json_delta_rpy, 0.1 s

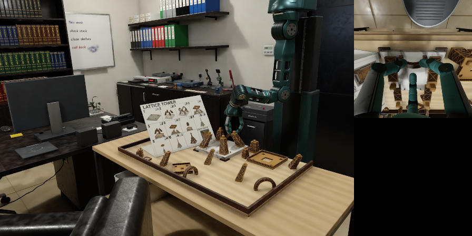R 314 -159 101, 8 0 -100, 49 87 4, 33, tips 0 -24 153, 21 12 152, -22 12 152. Base. Camera 1526 736 594, -64 -72 -26, -74 67 -4

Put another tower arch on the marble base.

{"arm": {"position": {"x": 3.4, "y": 2.4, "z": 15.0}, "rotation": {"roll": 0.0, "pitch": 0.2, "yaw": 1.7}}}
